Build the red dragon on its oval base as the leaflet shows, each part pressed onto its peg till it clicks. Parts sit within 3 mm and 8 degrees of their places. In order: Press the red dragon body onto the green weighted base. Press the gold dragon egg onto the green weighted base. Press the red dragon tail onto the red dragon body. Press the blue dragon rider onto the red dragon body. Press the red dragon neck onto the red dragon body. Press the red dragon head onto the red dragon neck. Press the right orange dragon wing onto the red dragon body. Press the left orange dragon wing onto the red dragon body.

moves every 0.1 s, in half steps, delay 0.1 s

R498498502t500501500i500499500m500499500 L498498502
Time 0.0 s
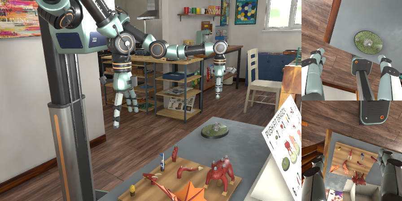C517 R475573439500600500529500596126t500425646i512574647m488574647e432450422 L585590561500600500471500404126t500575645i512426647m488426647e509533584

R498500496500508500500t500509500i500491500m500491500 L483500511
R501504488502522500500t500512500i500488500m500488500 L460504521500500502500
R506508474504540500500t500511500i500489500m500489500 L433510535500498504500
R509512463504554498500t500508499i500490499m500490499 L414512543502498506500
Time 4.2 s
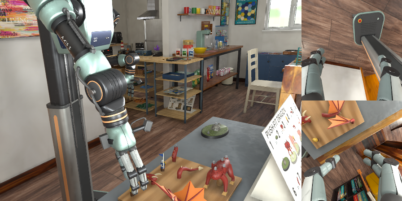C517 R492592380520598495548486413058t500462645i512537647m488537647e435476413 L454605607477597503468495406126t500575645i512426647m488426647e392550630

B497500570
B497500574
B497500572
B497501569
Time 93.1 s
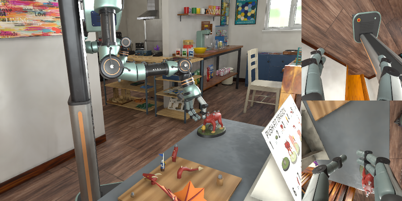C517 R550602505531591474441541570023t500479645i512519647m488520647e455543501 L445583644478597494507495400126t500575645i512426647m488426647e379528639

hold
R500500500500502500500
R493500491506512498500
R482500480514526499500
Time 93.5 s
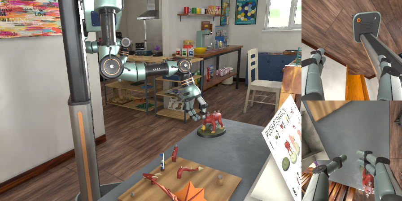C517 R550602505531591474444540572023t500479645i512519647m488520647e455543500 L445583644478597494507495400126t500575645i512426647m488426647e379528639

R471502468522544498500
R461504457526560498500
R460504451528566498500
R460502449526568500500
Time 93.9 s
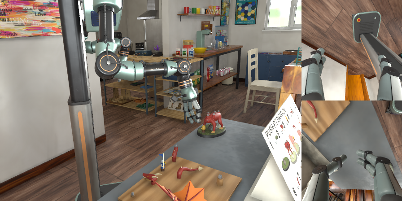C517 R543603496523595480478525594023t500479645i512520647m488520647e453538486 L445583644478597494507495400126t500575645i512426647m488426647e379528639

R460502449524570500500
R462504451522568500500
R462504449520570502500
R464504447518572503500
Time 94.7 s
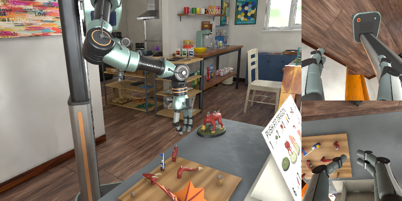C517 R527605474507599491574501568023t500479645i512520647m488520647e453515459 L445583644478597494507495400126t500575645i512426647m488426647e379528639

R474504448510574503500
R478504448508572503500
R480502446506572500500
R482502448506572500500
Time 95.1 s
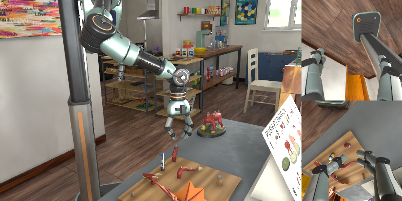C517 R522606462502600496598499520023t500479645i512520647m488520647e455505452 L445583644478597494507495400126t500575645i512426647m488426647e379528639

R484502449506574500500
R488502449504574502500
R490504449502572502500
R494504451502570500500
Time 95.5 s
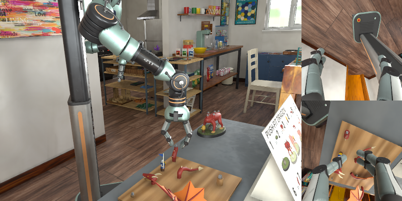C517 R519608451499600499594500465023t500479645i512520647m488520647e457500449 L445583644478597494507495400126t500575645i512426647m488426647e379528639

R498502452502572498500
R500502452500570498500
R504508456500564498500
R503514466500554500500
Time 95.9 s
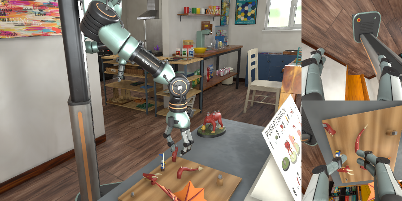C517 R519609440500600500564500424023t500479645i512520647m488520647e458500449 L445583643478597494507495400126t500575645i512426647m488426647e379528639

R502522480500536500500
R501526490498516500500
R498522498498506500500
R500512502
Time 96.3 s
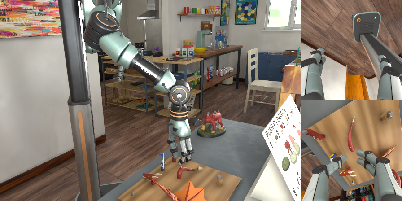C517 R519614437500600500550500413023t500479645i512520647m488520647e459507453 L445583643478597494507495400126t500575645i512426647m488426647e379528639

R500504504
hold
hold
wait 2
R500514498
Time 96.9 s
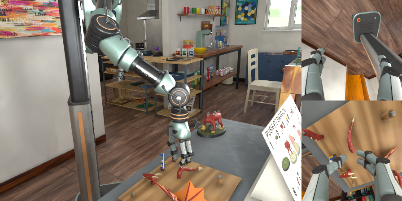C517 R519615437500600500550500413023t500479645i512520647m488520647e459508453 L445583644478597494507495400126t500575645i512426647m488426647e379528639

R500530498498498502500
R500542500
R500542502
R498538504
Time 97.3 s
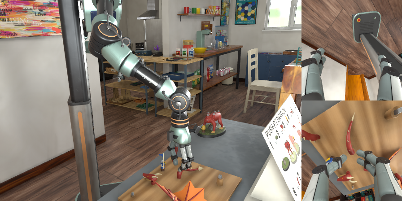C517 R520622437499600500551500414023t500479645i512520647m488520647e461517460 L445583643478597494507495400126t500575645i512426647m488426647e379528639

R498528502
R498518502500500500500
R500510500
hold
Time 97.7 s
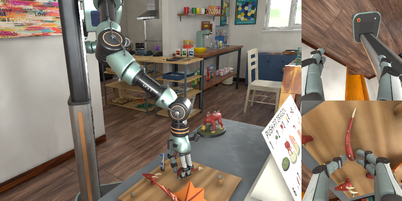C517 R519628437499600500551500414023t500479645i512520647m488520647e464521464 L445583644478597494507495400126t500575645i512426647m488426647e379528639

hold
R498498502
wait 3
Rt500505500i500495500m500495500
hold
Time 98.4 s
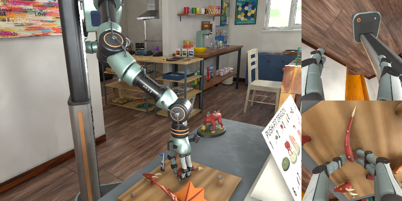C517 R519628437499600500551500414023t500479645i512519647m488519647e464521464 L445583644478597494507495400126t500575645i512426647m488426647e379528639

Rt500505500i500495500m500495500
Rt500505500i500495500m500495500
Rt500505500i500495500m500495500
Rt500505500i500494500m500495500
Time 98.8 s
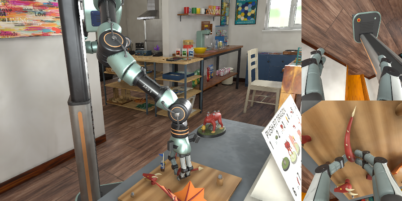C517 R519628437499600500551500414010t500486646i512513647m488513647e464521464 L445583644478597494507495400126t500575645i512426647m488426647e379528639

Rt500499500i500494500m500495500
Ri500499500m500497500
Rt500509496i500494497m500494497
Rt500519492i500489495m500490495
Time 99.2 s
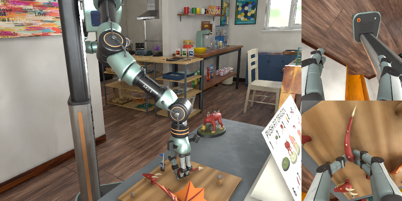C517 R519628437499600500551500414008t500485646i512510647m488510647e464521464 L445583644478597494507495400126t500575645i512426647m488426647e379528639

Rt500524488i500485492m500486492
Rt500521489m500486493
R500490500i500485493
R502478500t500520490
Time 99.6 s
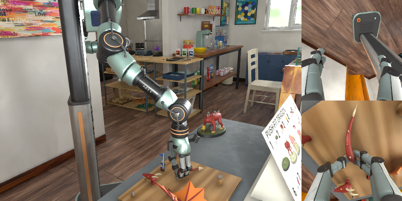C517 R519629437499600500551500414002t500489645i512509646m488508646e463521463 L445583644478597494507495400126t500575645i512426647m488426647e379528639

R502464500
R500452502
R506444521500504500500
R520440546502510500500
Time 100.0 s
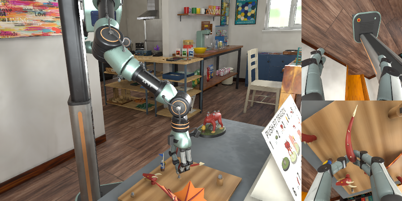C517 R520620437499600499550500414001t500490644i512509646m488508646e460513457 L445583643478597494507495400126t500575645i512426647m488426647e379528639

R536446575504514502500
R550458598506514502500
R559470607506514502500
R563476610504512502500
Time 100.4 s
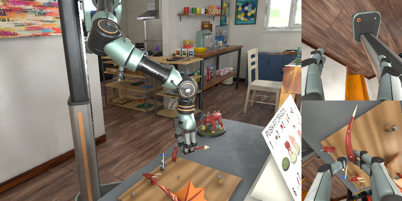C517 R529610454498600502542503409001t500490644i512509646m488508646e462514458 L445583644478597494507495400126t500575645i512426647m488426647e379528639

R563478611504510502500
R563478611504508502500
R563478610502506502500
R563480610502506502500
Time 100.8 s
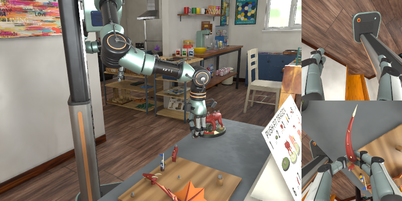C517 R543606478496600505535506406001t500490644i512509646m488508646e470527472 L445583644478597494507495400126t500575645i512426647m488426647e379528639

R563482610
R563482608500504500500
R563480610
R561480611498502500500
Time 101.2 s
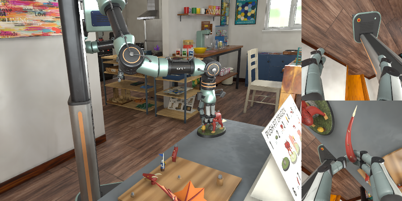C517 R557602501496600506531507405001t500490644i512509646m488508646e483536493 L445583644478597494507495400126t500575645i512426647m488426647e379528638

R561480613
R559480609496502498500
R559480611496500496500
R557480611494500496500
